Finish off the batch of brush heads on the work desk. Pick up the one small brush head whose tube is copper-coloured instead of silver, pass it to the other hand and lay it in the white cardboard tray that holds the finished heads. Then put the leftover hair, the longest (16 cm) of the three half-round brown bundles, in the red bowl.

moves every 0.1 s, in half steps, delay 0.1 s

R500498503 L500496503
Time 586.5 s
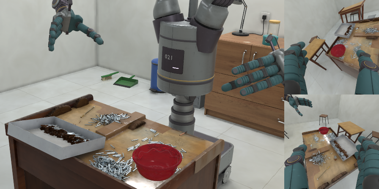C521 R425597676537539415409495458202t500381732i537616735m500616735r463616735e430476809 L587604550407536488505542591201t500620732i537383734m500383734r463383734e657495640

Li500497499r500497499
R500496503 Li500483493r500483493
Li500472487r500472487
Li500462478r500462478
Li500477485r500477485
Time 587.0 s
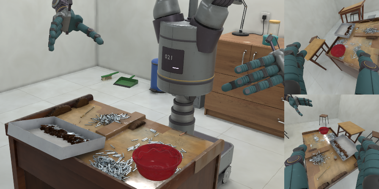C521 R425597676537539415409495458202t500381732i537616735m500616735r463616735e431476809 L587604550407535488505542591201t500620732i537357723m500383734r463357723e657495640

Li500480485r500480485
Li500489491r500489491
hold
hold
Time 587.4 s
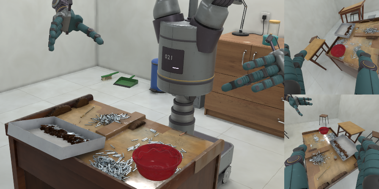C521 R426597676537539415409495458202t500381732i537616735m500616735r463616735e431476809 L587604550407536488505542591201t500619732i537336707m500383734r463336707e657495640

Ri500504499r500504499 Li500499499r500499499
Ri500517493r500517493
Ri500528487r500528487
Ri500538478r500538478
Ri500527482r500527482
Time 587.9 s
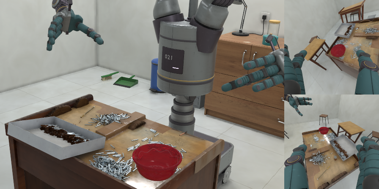C521 R426597676537539415409495458202t500381732i537643723m500616735r463643723e431476809 L587604549407536488505542591201t500619732i537336707m500383734r463336707e657495639

Ri500518486r500518486
Ri500510491r500510491
hold
Rt500501500 Lm500501500
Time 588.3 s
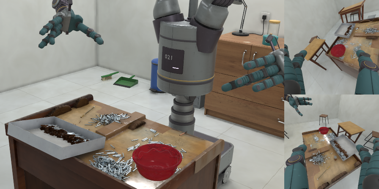C521 R425597676537539415409495458202t500380732i537662709m500616735r463662709e431476809 L587604549407536488505542591201t500619732i537336707m500383734r463336707e657495639

Rt500506500m500494500 L499496504501500499500t500494500m500506500
Rt500512500m500489500 L499498507504498499500t500488500m500512500
Rt500511500m500489500 L497500511510494498500m500512500
Rt500510499m500489499 L496504516517492497500t500490500m500511500
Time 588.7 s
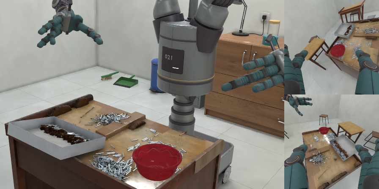C521 R425597676537539415409495458187t500391732i537664707m500606735r463664707e430476809 L587605550408537488503538592186t500609732i537336707m500394735r463336707e656494640

Rt500507499m500489499 L492508520523490497500t500493500m500511500
Rt500506500m500489500 L490510521528488494500t500494500m500511500
Rt500506500m500488500 L491514524531486494500t500494500m500511500
Rt500507500m500487500 L491512527532486492500t500493499m500511500
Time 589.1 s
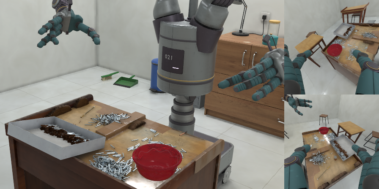C521 R425597676537539415409495458169t500398732i537664707m500595734r463664707e431476809 L586607553410541487496522597168t500602733i537336707m500406735r463336707e654489641

Rt500508500m500488500 L492516528534486491500t500492499m500511500
Rt500508500m500488500 L491512527532486492500t500492499m500511500
Rt500508500m500487500 L491512527532486492500t500492500m500511500
Rt500509500m500488500 L489514526532484492500t500491500m500512500
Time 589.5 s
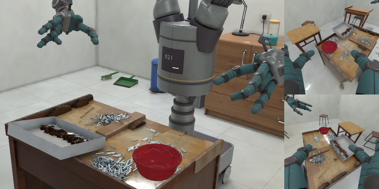C521 R425597676537539415409495458145t500406732i537664707m500580734r463664707e431476809 L584611559413548488485497599146t500594732i537336707m500419735r463336707e650484642

Rt500509500m500488500 L489514526532484492500t500491500m500512500
Rt500510500m500488500 L492514526531482491500t500490500m500512500
Rt500510500m500488500 L491514527531482491500t500490500m500512500
Rt500510500m500488500 L491514527530482492500t500490500m500512500
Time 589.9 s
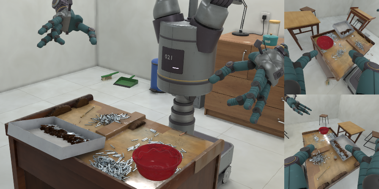C521 R425597676537539415409495458121t500416732i537664707m500565734r463664707e431476809 L582616564418556489470475592123t500584732i537336707m500433735r463336707e645479643

Rt500511500m500488500 L491514524530480492500t500490500m500512500
Rt500511500m500488500 L492514526531480491500t500490500m500512500
Rt500510500m500488500 L491514527528480491500t500490500m500512495
Rt500510500m500488500 L489516526528480491500t500489500m500512488
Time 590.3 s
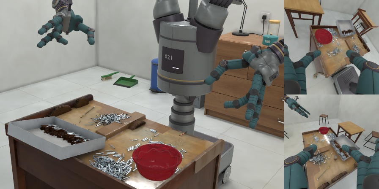C521 R425597676537539415409495458095t500428732i537664707m500551734r463664707e431476809 L580620569422562490455457578098t500573732i537336707m500447735r463336707e640475644

Rt500511500m500488500 L489514526528478491500t500488500m500511482
Rt500512500m500488500 L491514524528478491500t500488500m500512481
Rt500512500m500488500 L491514527527478492500t500488500m500511487
Rt500512500m500488500 L491516527527476492500t500488497m500510494
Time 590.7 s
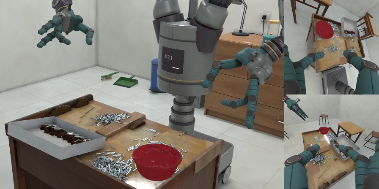C521 R425597676537539415409495458069t500440732i537664707m500537735r463664707e431476809 L578624574428569491440445558068t500560732i537336707m500464714r463336707e635472645

Rt500512500m500489500 L491516527527476490500t500488490m500509498
Rt500513500m500495500 L489514526527476490500t500488484m500506499
Rt500513500m500496500 L489514526525476491500t500489481m500506500
Rt500513499m500498500 L491516524525474491500t500489484
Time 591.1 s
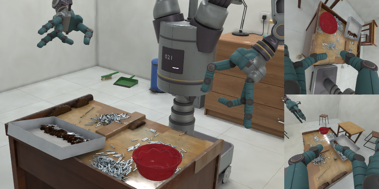C521 R425597676537539415409495458044t500453732i537664707m500526735r463664707e431476809 L577628579434575492428439533043t500545721i537336707m500473711r463336707e630469646

Rt500513499 L492516526524474490500t500491490
Rt500513500 L489514526522474491500t500493496m500501500
Rt500503500m500499500 L491514527521474490500t500494500
Rt500505498i500497503m500489496r500497503 L491516527521472490500t500495501
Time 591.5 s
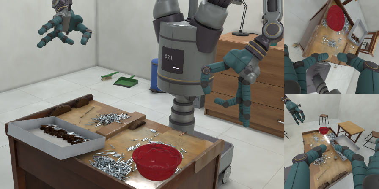C521 R425597676537539415409495458028t500468732i537664707m500524735r463664707e431476809 L575633584440580493420440507029t500534707i537336707m500476711r463336707e624466646

Rt500502500i500501500m500499500r500501500 L491516527524472490500t500496501
Rt500505500 L491516524522472491500t500498500m500501499
Rt500503501m500506502 L491516524521472490500t500497499i500504503m500504498r500503503
Rt500500501m500502500 L489516526520470488500t500497500i500500499m500500499r500500499
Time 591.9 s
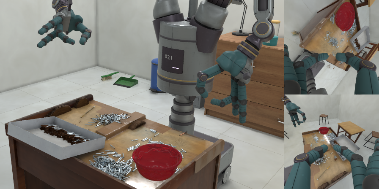C521 R425597676537539415409495458022t500471732i537664707m500522734r463664707e431476809 L573637589447584495418447479025t500530708i537336707m500476710r463336707e617465647

Rt500506498i500495504m500490497r500495504 L491516527520470488500t500499499i500501500m500502499r500501500
Rt500502500i500499500m500501500r500499500 L491516527518470490500t500497499i500505504m500504499r500504503
Ri500501499m500502501r500501499 L491516524517470488500t500499500i500498499m500499501r500494494
L489518526517470488500r500493494
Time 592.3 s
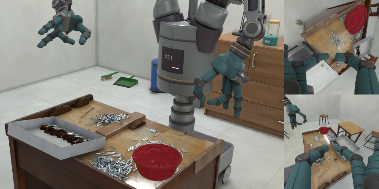C521 R425597676537539415409495458017t500474731i537661709m500519733r463661709e431476809 L571641594454589496423457453019t500527707i537340709m500480709r463344714e608464647

L489518526517468488500r500489490
L492518526517468488500r500494494
L491516527515468490500r500496496
L492516526515468490500r500495496
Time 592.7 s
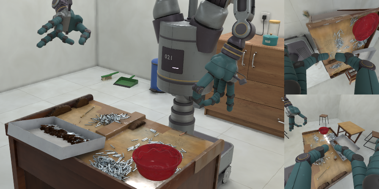C521 R425597676537539415409495458021t500473732i537665706m500523734r463665706e431476809 L569645599462592497434471431021t500527708i537336706m500477710r463340710e599464648

L491516524514468488500
L489518526514468488500r500496496
L491518527512468487500
L491518524512468487500
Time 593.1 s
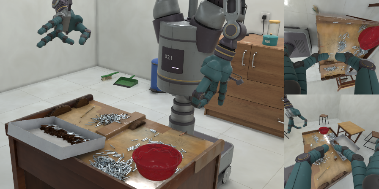C521 R425597676537539415409495458021t500473732i537665706m500523734r463665706e431476809 L567650605469595499452484414021t500527708i537336706m500477710r463335706e588465649

L491518524511466488500
L491518524510466487500
L491518527510466487500
L491518527510466487500
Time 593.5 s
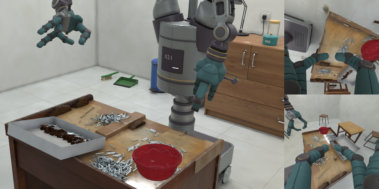C521 R425597676537539415409495458021t500473732i537665706m500523734r463665706e431476809 L564655610478598500479496402021t500527708i537336706m500477710r463336706e574467651

L491518527508466486500
L492518526508466486500
L492518526507466487500
L492520526505466486500
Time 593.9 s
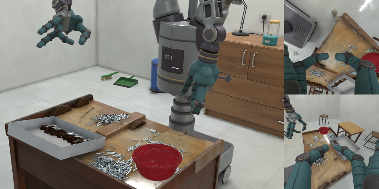C521 R425597677537539415409495458021t500473732i537665706m500523734r463665706e431476809 L563659615486599502502502400021t500527708i537336706m500477710r463336706e560471655

L491518524504468487500
L492516523504468487500
L493516521504472487500
L495514517503476489500
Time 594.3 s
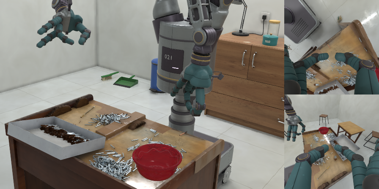C521 R425597677537539415409495458021t500473732i537665706m500523734r463665706e431476809 L561663620494600503527505404021t500527708i537336706m500477710r463336706e545476661

L497508511501486493500
hold
L503498503500500500500
hold
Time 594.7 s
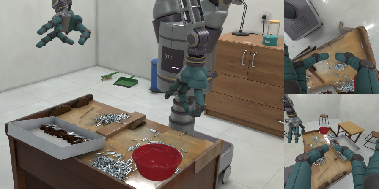C521 R425597677537539415409495458021t500473732i537665706m500523734r463665706e431476809 L560665622498600504536504407021t500527708i537336706m500477710r463336706e540478664

hold
hold
hold
R506494500 L504496501
hold
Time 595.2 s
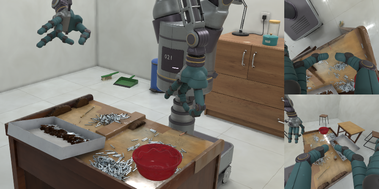C521 R425597677537539415409495458021t500473732i537665706m500523734r463665706e431476809 L560664622498600504536504407021t500527708i537336706m500477710r463336706e540478664

R506494500
hold
hold
L501500501500496500500
L501502504501494499500
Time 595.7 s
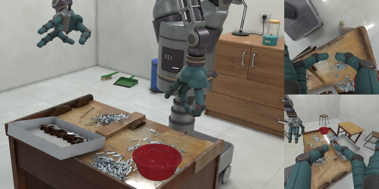C521 R425597677537539415409495458021t500473732i537665706m500523734r463665706e431476809 L560664622498600504537504407021t500527708i537336706m500477710r463336706e540478664

hold
L500498503500498500500
hold
hold
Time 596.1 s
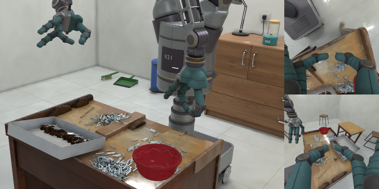C521 R425597677537539415409495458021t500473732i537665706m500523734r463665706e431476809 L560665623498600504539505408021t500527708i537336706m500477710r463336706e538479664

L499508499
L491518497
L484534496500502500500
L479546496
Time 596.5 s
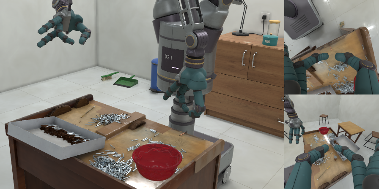C521 R425597677537539415409495458021t500473732i537665706m500523734r463665706e431476809 L558669622498600504539505408021t500527708i537336706m500477710r463336706e537482663

L477552495
L482552496500502500500e477554486
L487548496
L494544500
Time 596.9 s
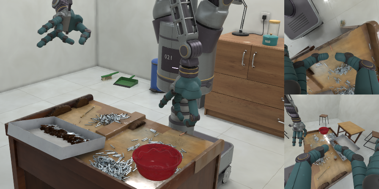C521 R425597677537539415409495458021t500473732i537665706m500523734r463665706e431476809 L554679621499600505538505408021t500527708i537336706m500477710r463336706e532493660

L500538500
L503534500
L501526501
L503516500
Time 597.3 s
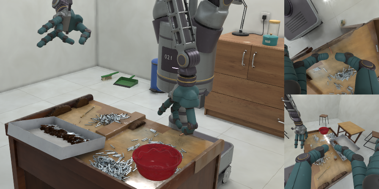C521 R425597677537539415409495458021t500473732i537665706m500523734r463665706e431476809 L553688621499600505538505407021t500527708i537336706m500477710r463336706e533499656

L503504500
L501498501499500501500
hold
hold
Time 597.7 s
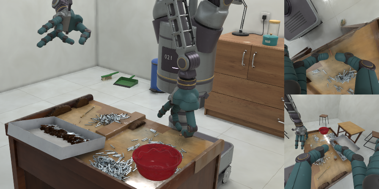C521 R425597677537539415409495458021t500473732i537665706m500523734r463665706e431476809 L553689621499600504537504407021t500527708i537336706m500477710r463336706e534499655

hold
hold
L504500501
hold
L504502501
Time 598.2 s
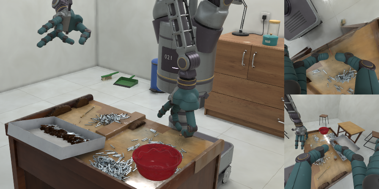C521 R425597677537539415409495458021t500473732i537665706m500523734r463665706e431476809 L553690621499600504537504407021t500527708i537336706m500477710r463336706e534500655

L504502499
L503504500
L500506500
L497506500
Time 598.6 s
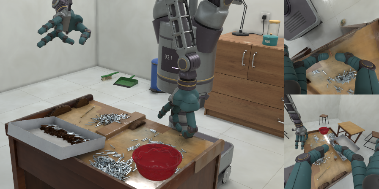C521 R425597677537539415409495458021t500473732i537665706m500523734r463665706e431476809 L553691621499600504538504407021t500527708i537336706m500477710r463336706e534501654

L496506499
L496506499
L496508499
L496508499
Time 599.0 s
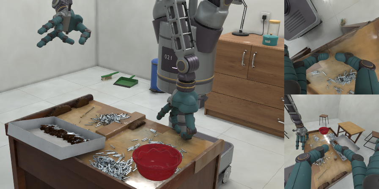C521 R425597677537539415409495458021t500473732i537665706m500523734r463665706e431476809 L552693621499600504538504407021t500526707i537336706m500477710r463336706e533503654

L501496501t500500501
hold
hold
hold
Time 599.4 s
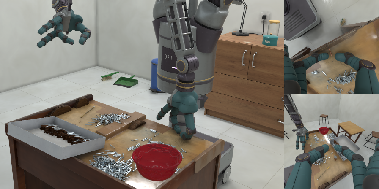C521 R425597677537539415409495458021t500473732i537665706m500523734r463665706e431476809 L552693621499600504538504407021t500526708i537336706m500477710r463336706e534502654

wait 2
Lt500497500m500503500
Lt500495500m500505500
hold
Lt500496500m500505500
Lt500496500m500505500
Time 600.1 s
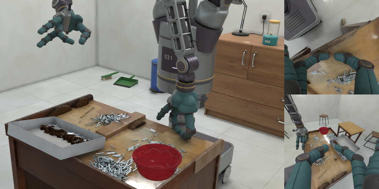C521 R425597677537539415409495458021t500473732i537665706m500523734r463665706e431476809 L552693621499600504538504407012t500522708i537336706m500482710r463336706e534502654

Lm500505500
Lt500496500m500505500
Lt500496500m500505500
Lt500496500m500505500
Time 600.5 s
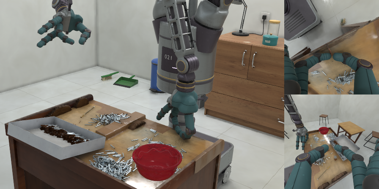C521 R425597677537539415409495458021t500473732i537665706m500523734r463665706e431476809 L552693621499600504538504407002t500518708i537336706m500488710r463336706e534502654

Lt500496500
Lt500496500
L503500500t500495500
Lt500499499i500502502m500503499r500502502
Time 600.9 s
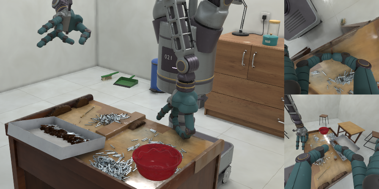C521 R425597677537539415409495458021t500473732i537665706m500523734r463665706e431476809 L552693621499600504538504407000t500515708i537336706m500490711r463336706e534502654

Lt500498498i500508507m500506497r500510508
Li500510508
Li500510508r500510508
Li500510508r500510508
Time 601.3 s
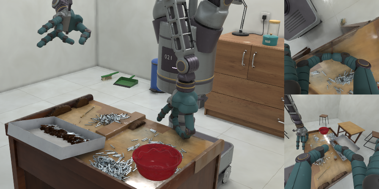C521 R425597677537539415409495458021t500473732i537665706m500523734r463665706e431476809 L552693621499600504538504407000t500515708i537344714m500491711r463344713e534503654

Li500510507r500510507
Li500511507r500511507
Li500508505r500511507
L503496500i500509505r500511507
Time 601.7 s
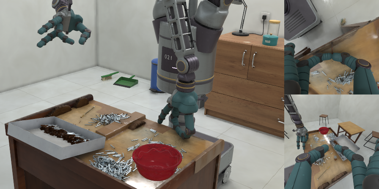C521 R425597677537539415409495458021t500473732i537665706m500523734r463665706e431476809 L552693621498600504537505407000t500515708i537356722m500491711r463353720e534503654

L503494500i500510505r500511507
L503488500r500511506
L501480499i500506503r500510506
L497472494497506500500r500508504
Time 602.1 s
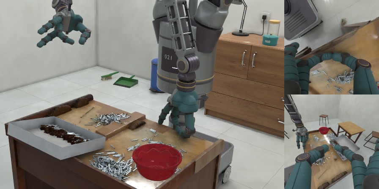C521 R425597677537539415409495458021t500473732i537665706m500523734r463665706e431476809 L552691621498600505537505407000t500515708i537366727m500491711r463363726e534501655

L490468493497512500500
L481466488496520501500
L473468485494526503500
L469470481493532504500
